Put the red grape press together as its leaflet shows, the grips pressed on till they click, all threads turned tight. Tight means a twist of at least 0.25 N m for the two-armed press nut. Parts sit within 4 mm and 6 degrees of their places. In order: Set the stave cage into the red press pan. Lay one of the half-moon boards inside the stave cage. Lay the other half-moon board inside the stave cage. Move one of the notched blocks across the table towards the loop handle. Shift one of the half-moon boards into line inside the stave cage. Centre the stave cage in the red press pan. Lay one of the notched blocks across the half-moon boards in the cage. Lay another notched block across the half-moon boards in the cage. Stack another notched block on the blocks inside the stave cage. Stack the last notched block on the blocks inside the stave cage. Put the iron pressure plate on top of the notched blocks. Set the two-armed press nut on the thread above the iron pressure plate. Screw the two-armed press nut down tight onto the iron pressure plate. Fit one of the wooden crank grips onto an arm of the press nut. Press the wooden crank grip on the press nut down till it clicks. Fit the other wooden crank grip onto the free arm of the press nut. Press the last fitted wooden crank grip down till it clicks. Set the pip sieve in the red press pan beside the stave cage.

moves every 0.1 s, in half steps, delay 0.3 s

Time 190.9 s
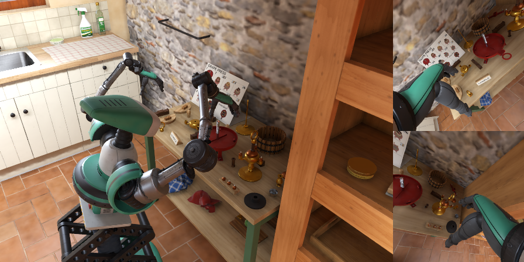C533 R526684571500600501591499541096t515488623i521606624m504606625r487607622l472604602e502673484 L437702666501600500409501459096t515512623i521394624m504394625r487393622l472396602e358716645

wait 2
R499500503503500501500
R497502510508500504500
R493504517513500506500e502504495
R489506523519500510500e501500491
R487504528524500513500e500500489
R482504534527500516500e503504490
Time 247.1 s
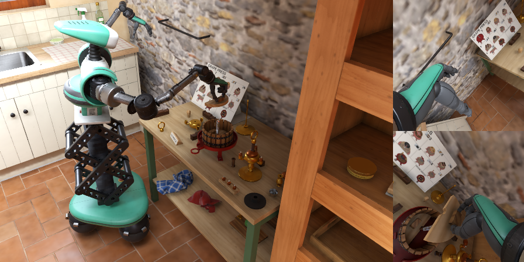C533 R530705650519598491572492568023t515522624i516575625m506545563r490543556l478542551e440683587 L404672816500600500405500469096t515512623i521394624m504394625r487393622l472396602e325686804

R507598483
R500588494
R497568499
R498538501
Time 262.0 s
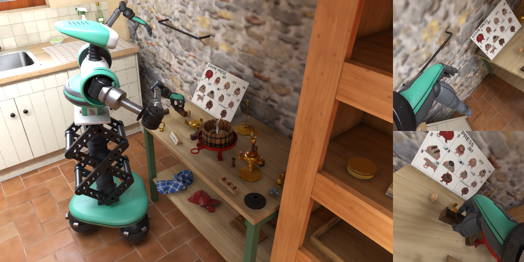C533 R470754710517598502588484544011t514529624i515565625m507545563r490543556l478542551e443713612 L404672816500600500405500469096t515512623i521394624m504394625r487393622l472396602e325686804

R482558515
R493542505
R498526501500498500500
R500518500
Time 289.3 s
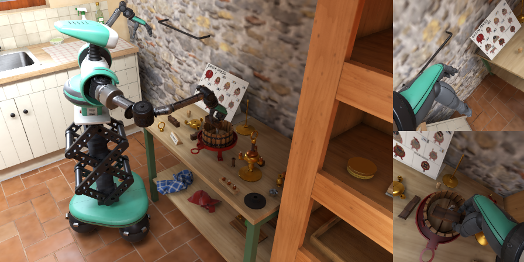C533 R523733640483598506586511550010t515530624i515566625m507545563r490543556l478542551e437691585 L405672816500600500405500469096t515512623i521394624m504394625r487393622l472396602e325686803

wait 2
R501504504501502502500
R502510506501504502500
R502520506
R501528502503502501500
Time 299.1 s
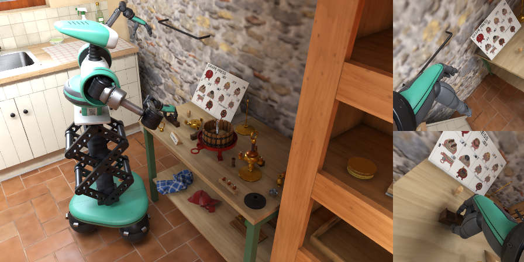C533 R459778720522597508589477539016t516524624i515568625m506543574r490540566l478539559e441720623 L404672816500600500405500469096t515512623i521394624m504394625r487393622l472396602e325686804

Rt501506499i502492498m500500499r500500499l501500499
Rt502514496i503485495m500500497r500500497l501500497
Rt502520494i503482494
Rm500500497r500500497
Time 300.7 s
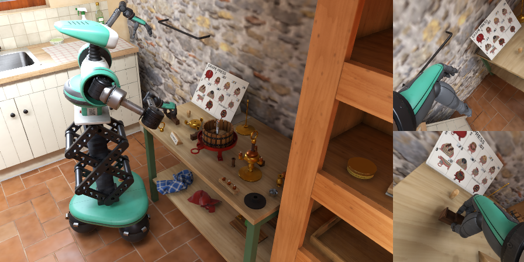C533 R460770719522597508589476539011t516527624i515563625m506543565r490541557l479541552e442717621 L404672816500600500405500469096t515512623i521394624m504394625r487393622l472396602e325686804

R560428449e503454442
R561426451501498502500e500454445
R560430449e497456448
R564432448498498501500e492458452
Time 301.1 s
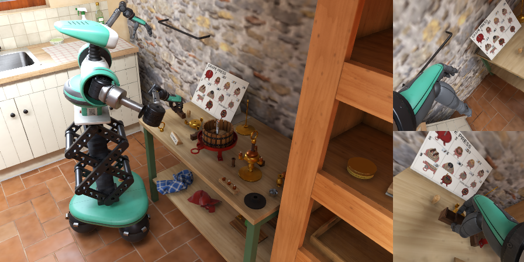C533 R471753710521597508589478540012t516527624i515563625m506545563r490542556l479542551e445707610 L404672816500600500405500469096t515512623i521394624m504394625r487393622l472396602e325686803

R565438445498498501500e488462455
R569444442e487464456
R572452439501500502500
R575458437501498502500
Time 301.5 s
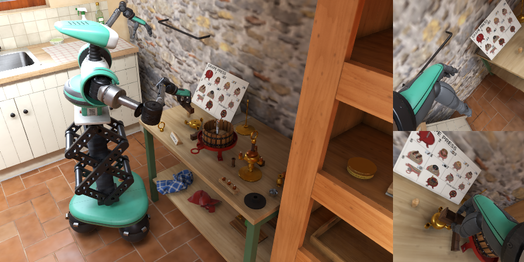C533 R486736697520598508589479541012t516527624i515563625m506545563r490542556l478542551e444695596 L404672816500600500405500469096t515512623i521394624m504394625r487393622l472396602e325686804

R577468437499498503500
R579480434
R580488433500498500500
R580498432
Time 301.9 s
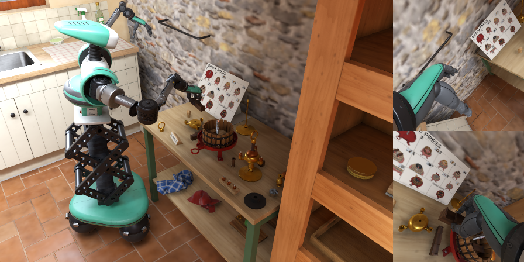C533 R502727684519598508588480542012t516527624i515563625m506545563r490542556l478542551e440690589 L404672816500600500405500469096t515512623i521394624m504394625r487393622l472396602e325686804

R580504432500500500500e495494493
R580510432499500503500e500494500
R575514437e505498507
R552530456500498500500
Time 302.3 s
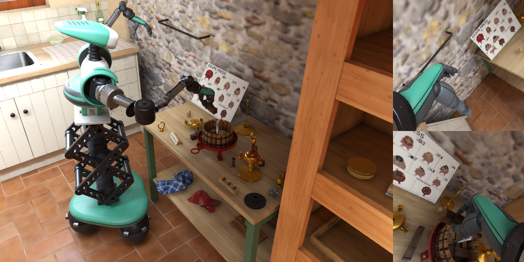C533 R517725671518598508588481543012t516527624i515563625m506545563r490542556l478542551e439689586 L404672816500600500405500469096t515512623i521394624m504394625r487393622l472396602e325686804

R527542475
R509530490
R501510497
hold
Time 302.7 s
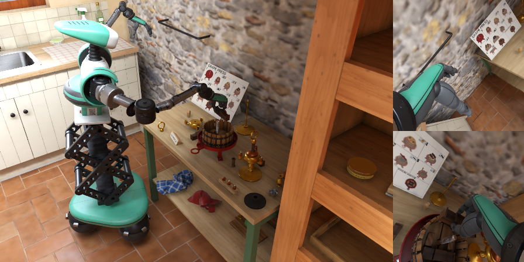C533 R532728659516598508588482544012t516527624i515563625m506545563r490542556l478542551e440689587 L404672816500600500405500469096t515512623i521394624m504394625r487393622l472396602e325686804

hold
hold
hold
hold
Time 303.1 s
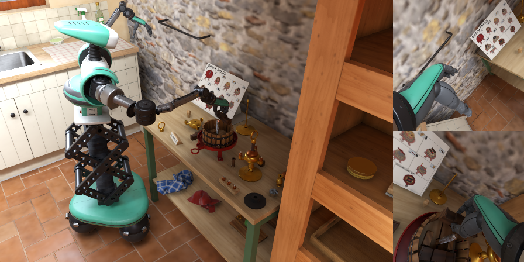C533 R534732657517598508588482544012t516527624i515563625m506545563r490542556l478542551e439690587 L404672816500600500405500469096t515512623i521394624m504394625r487393622l472396602e325686804

R496504499502494493500
R490510497502490487500
R490520497500492489500
R495528498501496496500
R497534499
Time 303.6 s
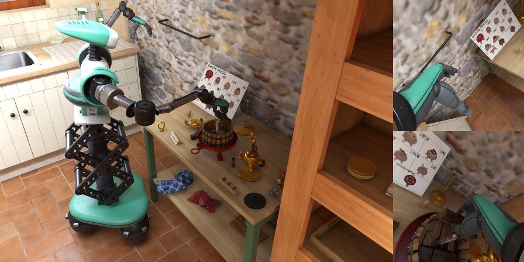C533 R533733657520598509586479546012t516527624i515563625m506545563r490542556l478542551e439690587 L404672816500600500405500469096t515512623i521394624m504394625r487393622l472396602e325686804

R500538500
R501540502
R501540502
R503540503
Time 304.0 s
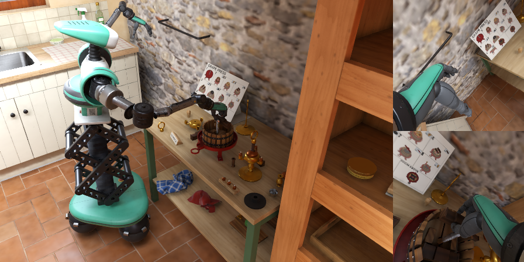C533 R532739657523597510584476549012t516527624i515563625m506545563r490542556l478542551e437693585 L404672816500600500405500469096t515512623i521394624m504394625r487393622l472396602e325686804

R506536504
R505522502
R501510502t500519494i503483494
hold
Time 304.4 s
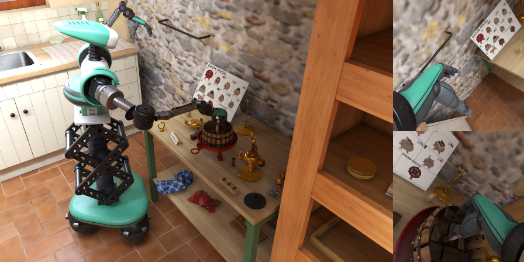C533 R533749657523597510584476549012t516527624i515563625m506545563r490542556l478542551e437696586 L404672816500600500405500469096t515512623i521394624m504394625r487393622l472396602e325686804

hold
hold
hold
R499500498
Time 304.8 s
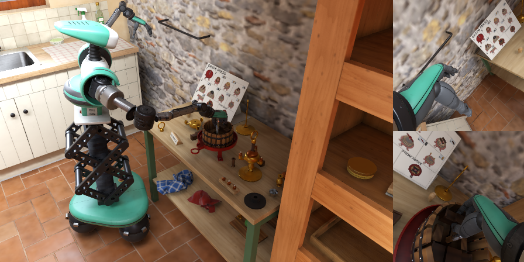C533 R533751658523597510584476549012t516527624i515563625m506545563r490542556l478542551e438697587 L404672816500600500405500469096t515512623i521394624m504394625r487393622l472396602e325686804

R499504496501502502500
R499512496
R499518498
R500522500
R498522501
R498516501
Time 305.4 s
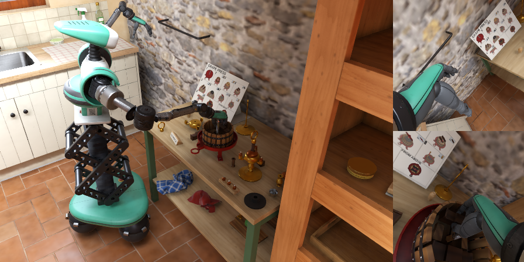C533 R533752657522597510585476548012t516527624i515563625m506545563r490542556l478542551e438698587 L404672816500600500405500469096t515512623i521394624m504394625r487393622l472396602e325686804

hold
R500500500
hold
hold
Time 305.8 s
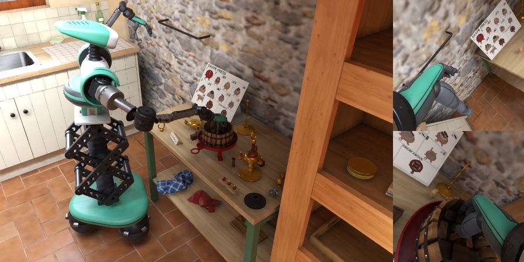C533 R533757657522597510585476548012t516527624i515563625m506545563r490542556l478542551e438699588 L404672816500600500405500469096t515512623i521394624m504394625r487393622l472396602e325686804

Rt500510498i501491498
Rt501500500i500499500
Rt500499500i500501500
Rt500499500i500501500
Rt500499500i500502500
Rt500498500
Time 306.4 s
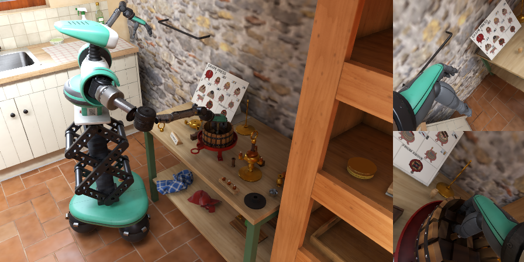C533 R533757657522597510585476548015t516526624i515565625m506545563r490542556l478542551e438699588 L404672816500600500405500469096t515512623i521394624m504394625r487393622l472396602e325686804

hold
Rt500499500
R499488498t500501500i500502500m500499504r500500503l500500502e501488497
R499470498t499501500m500498507r500499504l500499503
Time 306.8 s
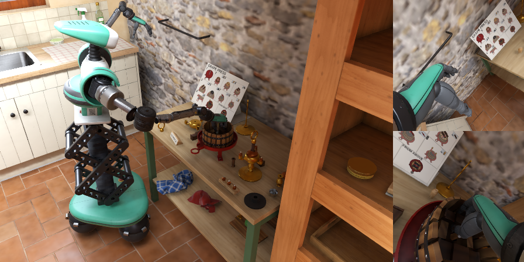C533 R533757657522597510585476548017t516524624i515567625m506545563r490542556l478542551e438699588 L404672816500600500405500469096t515512623i521394624m504394625r487393622l472396602e325686804

R500440500i500502500m500498507r500499503
R498414501501502502500m500500505r501497504l501498505
R491402505503510501500t500495500i500505500m500500505r500498504l500499503
R479410512503522501500m500500502r500498503l500500503
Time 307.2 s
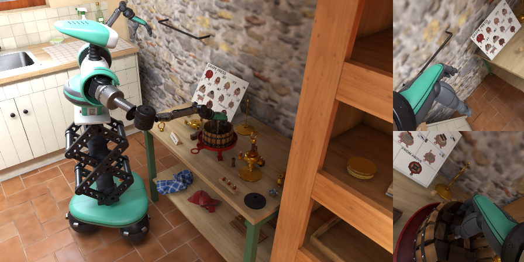C533 R533753657522597510585476548017t515524624i515569626m506543568r490542559l478541553e438697588 L404672816500600500405500469096t515512623i521394624m504394625r487393622l472396602e325685803

R468424518503532501500t500496500m500500502r500500502l500500502
R463434522503536501500m500500502r500500502
R461444522502538499500e509484507
R457448523504540499500r500501501l501500501
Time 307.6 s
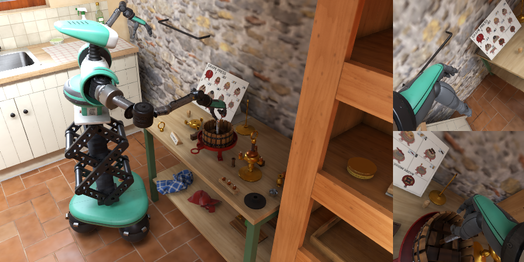C533 R530733659522597509589476538023t515521624i515573626m506543572r490539563l478540557e437692585 L404672816500600500405500469096t515512623i521394624m504394625r487393622l472396602e325686803

R452466527504538501500r500501501
R447490531504538501500r500501501
R447516531503538501500
R452540527503538501500l500499501
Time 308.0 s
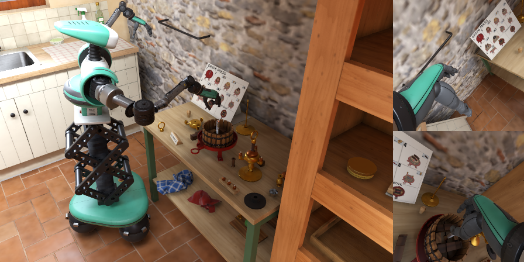C533 R520721664525597505597475507024t515520624i515574626m507543574r490540565l479540559e439689587 L404672816500600500405500469096t515512623i521394624m504394625r487393622l472396602e325686804

R461556522502538499500
R466564518504538499500e517528543
R470564517504538499500e516528545
R474564516502538499500
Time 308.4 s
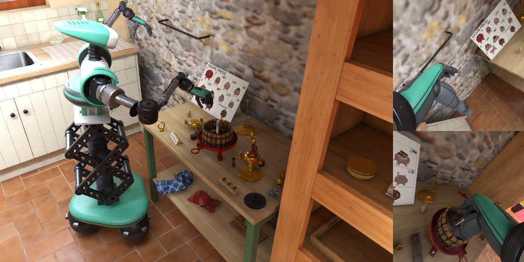C533 R511726669526597501595475482024t515520624i515574626m507543574r490540566l479539560e442692592 L404672816500600500405500469096t515512623i521394624m504394625r487393622l472396602e325686804

R474564516501536497500
R474564516503538497500
R473566514503538497500
R475568513501538497500
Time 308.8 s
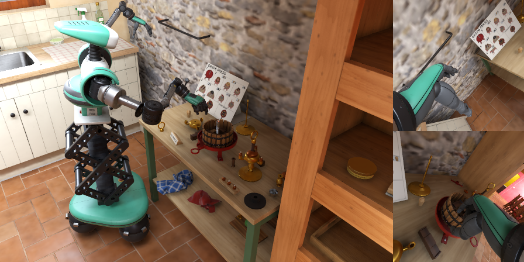C533 R505740672527596496586475456024t515520624i515574626m507543574r490540566l479539560e445699602 L404672816500600500405500469096t515512623i521394624m504394625r487393622l472396602e325686804

R479570512502530499500e496534550
R486570509502520499500e493528534
R493552505
R498526501500502500500
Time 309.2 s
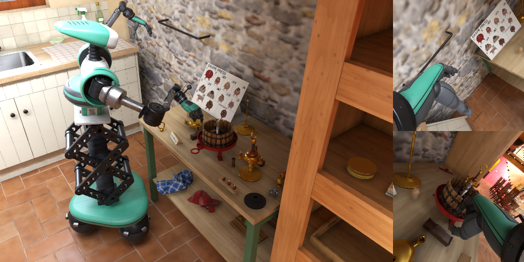C533 R499755675527596491570474433024t515520624i515574626m507543574r490540566l479539560e445708613 L404672816500600500405500469096t515512623i521394624m504394625r487393622l472396602e325686804

hold
R499498498
R497498499500500500500
hold
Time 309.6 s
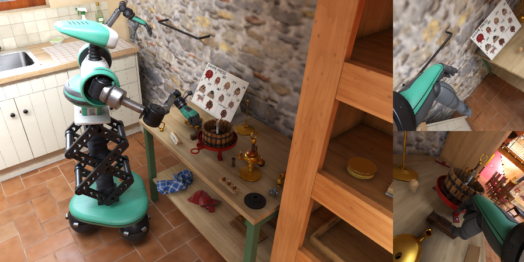C533 R498764676527596490565474429024t515520624i515574626m507543574r490540566l479539560e444712618 L404672816500600500405500469096t515512623i521394624m504394625r487393622l472396602e325686804

hold
R500520500
R499540498500502500500
R499552498
R499550498
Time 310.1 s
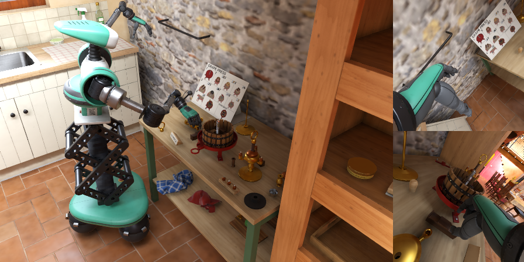C533 R498763676527596490565474429024t515520624i515574626m507543574r490540566l479539560e444712618 L404672816500600500405500469096t515512623i521394624m504394625r487393622l472396602e325686804

R497542499
R499528498
R497516499
hold
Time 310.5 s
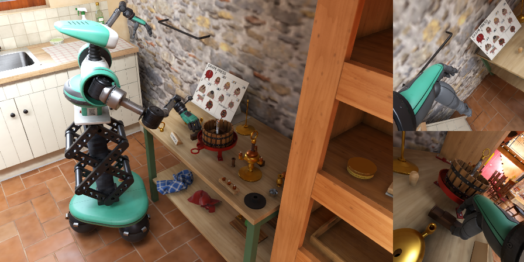C533 R498775676526596489565474428024t515520624i515574626m506543574r490540566l479539560e442717620 L404672816500600500405500469096t515512623i521394624m504394625r487393622l472396602e325686804

hold
Rt500502500i500497500
Rt500505500i500495500
Ri500495500
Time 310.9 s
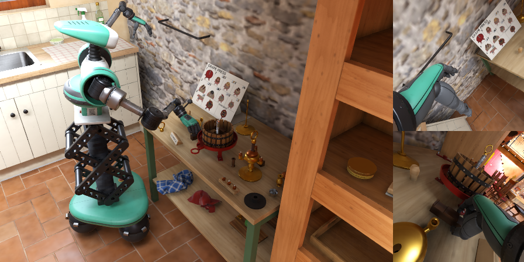C533 R498778676527596490565474428024t515520624i515574626m507543574r490540566l479539560e441718620 L404672816500600500405500469096t515512623i521394624m504394625r487393622l472396602e325686804

Rt500504500i500494500
Rt500504500i500494500
Ri500494500
Rt500504500
Rt500504499i500494498m500500499l500500499
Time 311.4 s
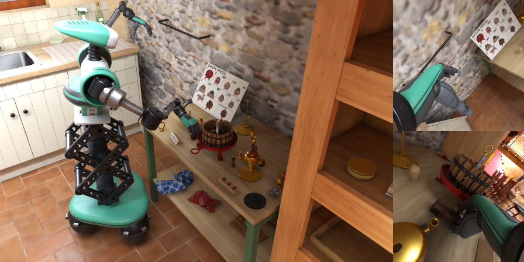C533 R498778676526596490565474428016t515524624i515569626m507543574r490540566l479539560e441718620 L404672816500600500405500469096t515512623i521394624m504394625r487393622l472396602e325686804

Rt501511497i502487496m500500497r500500498l500501498
Rt501518494i503481493r500500497l501500497
Rt502520494i503482494m500500497r500500497l501501497
Rt502520494i503481494m500500497r500500497
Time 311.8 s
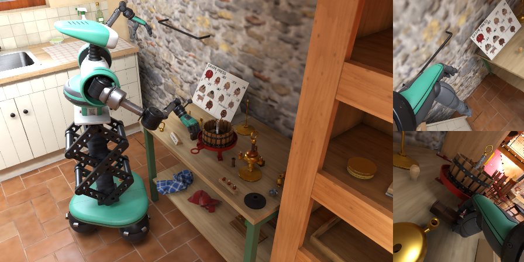C533 R498777676527596490565474428013t515526625i515565626m507543574r490540566l479539560e441718620 L404672816500600500405500469096t515512623i521394624m504394625r487393622l472396602e325686804

Rm500500497r500500497l501500498
Rm500500497r500500497l500500498
Rm500500497r500500497l500500498
R500496500
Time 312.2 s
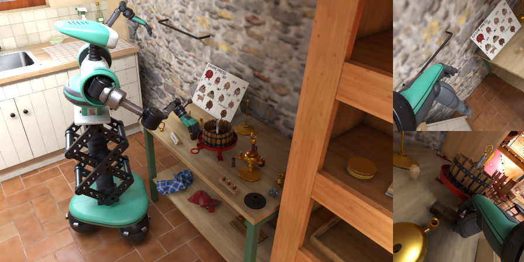C533 R498778675526596490565474428011t515527624i515563625m507543570r490540562l479540556e441718620 L404672816500600500405500469096t515512623i521394624m504394625r487393622l472396602e325686804

R500480500m500500497r500501497l500501498e508486497
R502458499
R502428499
R500406500m500501498r499501499l500501498
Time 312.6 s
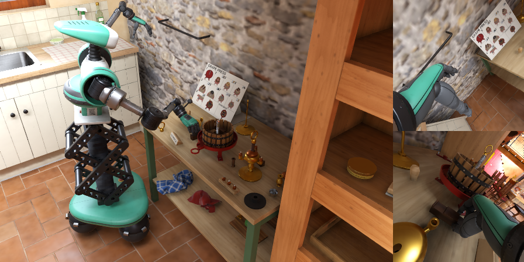C533 R498777676526596490565474428011t515527624i515563625m507543567r490540559l479540554e441718620 L404672816500600500405500469096t515512623i521394624m504394625r487393622l472396602e325686804

R500396500503500501500e518462485
R502394499e518458485
R505394496501498502500m500501499r500502499e521442486
R508394493501498502500e524416485
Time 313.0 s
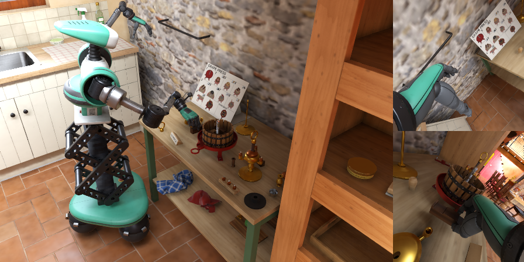C533 R498760676527596490565475428012t515527624i515563625m507544564r490541557l478541551e445711617 L404672816500600500405500469096t515512623i521394624m504394625r487393622l472396602e325686804

R517398481503500501500e520414478
R527404469e509432471
R540420452501500504500e499452462
R553438439e493464456
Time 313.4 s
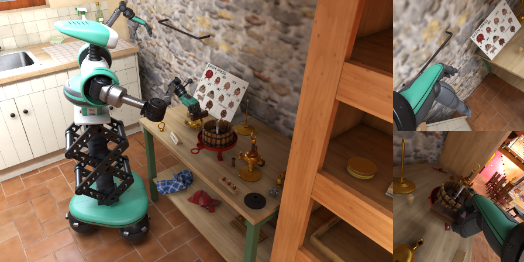C533 R499738675526596492566476428012t515527624i515563625m507545563r490543556l478542551e449695613 L404672816500600500405500469096t515512623i521394624m504394625r487393622l472396602e325686804

R561462427503500501500
R568480421
R569492418503498501500
R569502418
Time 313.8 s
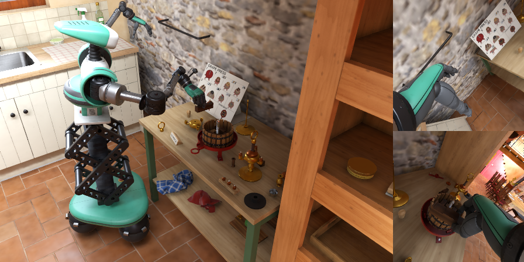C533 R508722664524597493566479428012t515527624i515563625m507545563r490543556l478542551e448687604 L404672816500600500405500469096t515512623i521394624m504394625r487393622l472396602e325686804

R565520424e485498469
R557538433502500499500
R535552456
R514558480
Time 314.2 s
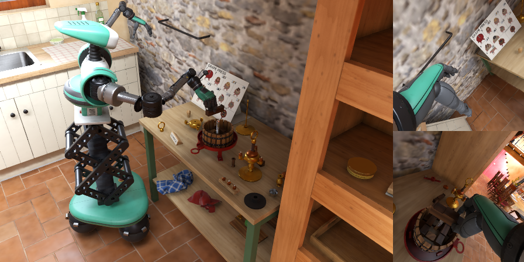C533 R521721648523597495567481428012t515527624i515563625m507545563r490543556l478542551e446687598 L404672816500600500405500469096t515512623i521394624m504394625r487393622l472396602e325686804

R503538497
R500514500
hold
R498500501
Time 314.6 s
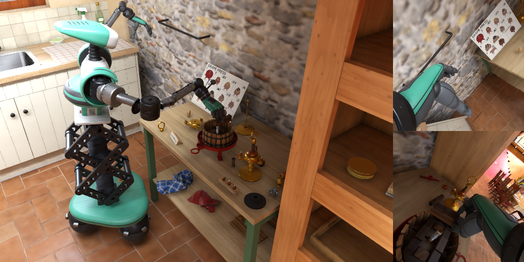C533 R529731638523597496567481428012t515527624i515563625m507545563r490543556l478542551e444689595 L404672816500600500405500469096t515512623i521394624m504394625r487393622l472396602e325686804

hold
hold
hold
hold
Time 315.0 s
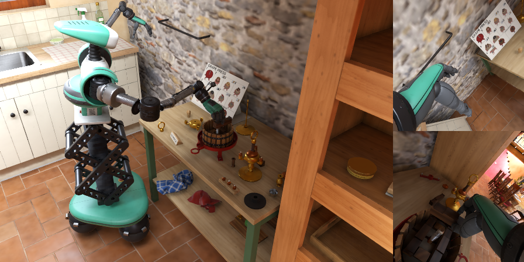C533 R530733638523597496567481428012t515527624i515563625m507545563r490543556l478542551e444690595 L404672816500600500405500469096t515512623i521394624m504394625r487393622l472396602e325686804

hold
hold
R501498502
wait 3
R495504504502500495500
R493510509503500490500
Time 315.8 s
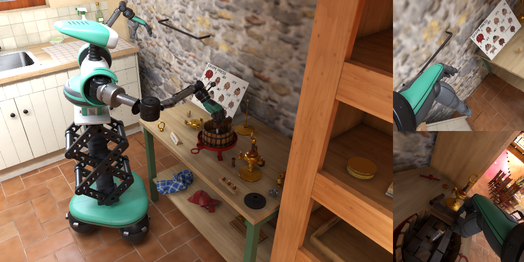C533 R530733639523597496567481428012t515527624i515563625m507545563r490543556l478542551e444690595 L404672816500600500405500469096t515512623i521394624m504394625r487393622l472396602e325686804

R494522506
R497530503
R500534500499500498500
R500534500
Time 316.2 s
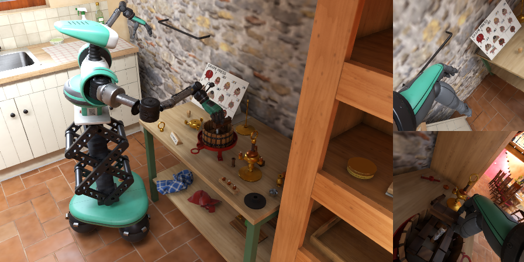C533 R529734640527596497566479428012t515527624i515563625m507545563r490543556l478542551e443691594 L404672816500600500405500469096t515512623i521394624m504394625r487393622l472396602e325686804

R501532497
R501528496e501504502
R501524497e501500502
R503520497
